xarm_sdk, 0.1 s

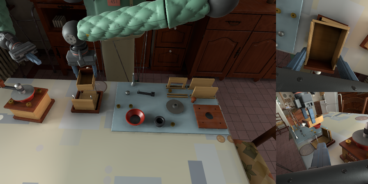R 324 -471 183, 70 68 -22, 70 -72 0, 0. L 469 -245 181, 0 0 -100, -18 -98 0, 71. Base. Camera 1078 -176 716, -63 19 -75, 26 97 3
right.set_servo_cartesian([323.5, -470.7, 182.9, -180.0, -77.2, 44.1])
right.set_gripper_position(0)
left.set_servo_cartesian([468.6, -245.2, 180.7, -179.9, -0.1, -10.2])
left.set_gripper_position(547)
base.move(0.0, 0.0, 0.0)

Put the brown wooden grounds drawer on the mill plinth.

right.set_servo_cartesian([323.6, -470.4, 183.3, -180.1, -77.2, 44.2])
right.set_gripper_position(1)
left.set_servo_cartesian([461.7, -260.3, 167.8, -180.1, -0.3, -15.1])
left.set_gripper_position(457)
base.move(0.0, -0.2, 0.0)
